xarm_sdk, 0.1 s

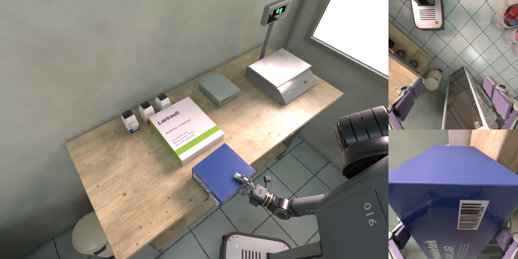R 286 -281 49, 92 -40 0, 0 0 -100, 106. L 402 338 434, 0 0 -100, 0 100 0, 106. Camera 398 82 922, 9 -57 -82, -99 -15 0
right.set_servo_cartesian([286.1, -281.1, 48.9, -89.9, 0.1, -113.6])
right.set_gripper_position(850)
left.set_servo_cartesian([402.2, 338.2, 433.7, -180.0, -0.1, -180.0])
left.set_gripper_position(850)

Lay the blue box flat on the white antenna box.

right.set_servo_cartesian([288.1, -282.2, 48.5, -90.0, 0.1, -113.6])
left.set_servo_cartesian([402.2, 338.3, 433.6, -180.0, 0.0, -180.0])
